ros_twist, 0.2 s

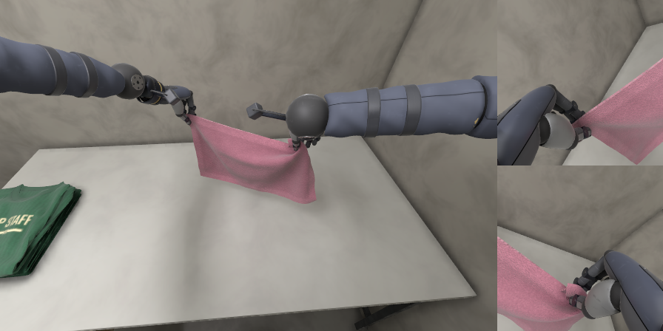R 585 -132 1128, 20 -7 -98, 93 -32 21, 1, tips 15 35 125, 23 50 126, 5 52 127, -13 47 122, -28 49 109. L 704 182 1127, 19 -9 -98, -86 47 -21, 0, tips 17 -38 125, 22 -53 126, 8 -50 127, -12 -47 122, -28 -49 109. Base. Head 0 45. Camera 132 0 1494, 71 0 -71, 0 -100 0

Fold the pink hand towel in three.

right_twist: {linear: {x: 0.000, y: 0.000, z: 0.000}, angular: {x: 0.00, y: 0.00, z: 0.00}}
right_gripper: {position: 0.000}
right_thumb: {thumb_x: 0.000, thumb_y: 0.000, thumb_z: 0.000}
right_index: {index_x: 0.000, index_y: 0.000, index_z: 0.000}
right_middle: {middle_x: 0.000, middle_y: 0.000, middle_z: 0.000}
right_ring: {ring_x: 0.000, ring_y: 0.000, ring_z: 0.000}
right_little: {little_x: 0.000, little_y: 0.000, little_z: 0.000}
left_twist: {linear: {x: 0.000, y: 0.000, z: 0.000}, angular: {x: 0.00, y: 0.00, z: 0.00}}
left_gripper: {position: 0.000}
left_thumb: {thumb_x: 0.000, thumb_y: 0.000, thumb_z: 0.000}
left_index: {index_x: 0.000, index_y: 0.000, index_z: 0.000}
left_middle: {middle_x: 0.000, middle_y: 0.000, middle_z: 0.000}
left_ring: {ring_x: 0.000, ring_y: 0.000, ring_z: 0.000}
left_little: {little_x: 0.000, little_y: 0.000, little_z: 0.000}
cmd_vel: {linear: {x: 0.000, y: 0.000}, angular: {z: 0.00}}
head: {pan: 0.00, tilt: 0.00}
